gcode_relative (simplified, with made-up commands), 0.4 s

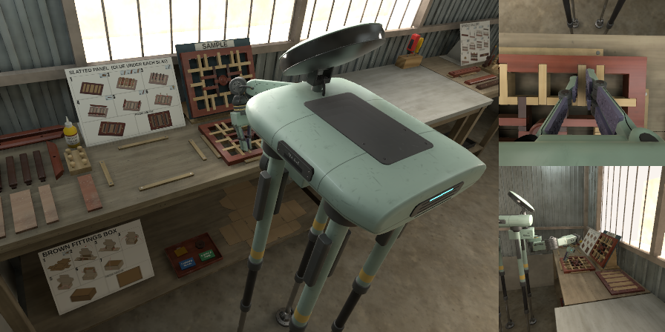R 515 -59 36, -43 0 -91, -1 100 0, 13. Base. Camera -417 611 861, 62 -47 -63, -52 -84 11

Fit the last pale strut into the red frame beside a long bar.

G91 G1 X0.0 Y0.1 Z-3.6 A0.0 B-0.2 C0.0 S0.0
